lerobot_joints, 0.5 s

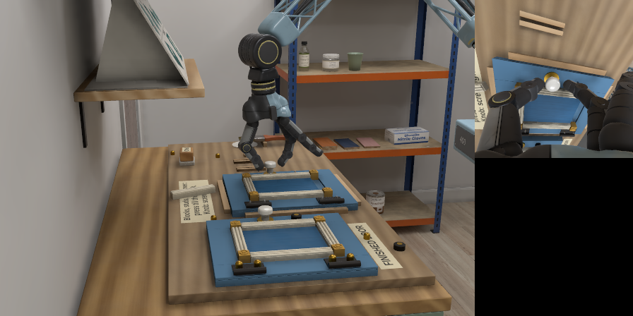R joints 43 41 49 109 -39 55 -169, 654 -73 76, -10 -2 -99, -96 -27 10, 36, tips 0 -31 175, 30 122 159, 0 29 178, -30 119 162. Torso joints 529. Base. Camera 743 1292 507, 0 -95 -30, -100 1 -1
{"j1.pos": 42.9, "j2.pos": 41.2, "j3.pos": 49.3, "j4.pos": 108.8, "j5.pos": -39.3, "j6.pos": 55.1, "j7.pos": -168.8, "grip.pos": 24, "thumb_x.pos": 0.0, "thumb_y.pos": -31.2, "thumb_z.pos": 175.4, "index_x.pos": 30.3, "index_y.pos": 122.2, "index_z.pos": 159.2, "middle_x.pos": 0.0, "middle_y.pos": 28.6, "middle_z.pos": 177.9, "ring_x.pos": -30.3, "ring_y.pos": 118.9, "ring_z.pos": 162.1, "t1.pos": 528.5, "forward.pos": 0.0, "left.pos": 0.0, "turn_left.pos": 0.0}

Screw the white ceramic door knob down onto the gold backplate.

{"j1.pos": 43.9, "j2.pos": 41.9, "j3.pos": 50.5, "j4.pos": 108.8, "j5.pos": -40.0, "j6.pos": 55.5, "j7.pos": -164.7, "grip.pos": 16, "thumb_x.pos": 0.0, "thumb_y.pos": -27.5, "thumb_z.pos": 175.4, "index_x.pos": 30.3, "index_y.pos": 124.8, "index_z.pos": 156.8, "middle_x.pos": 0.0, "middle_y.pos": 20.1, "middle_z.pos": 177.9, "ring_x.pos": -30.3, "ring_y.pos": 124.4, "ring_z.pos": 156.5, "t1.pos": 528.0, "forward.pos": 0.0, "left.pos": 0.0, "turn_left.pos": 0.0}
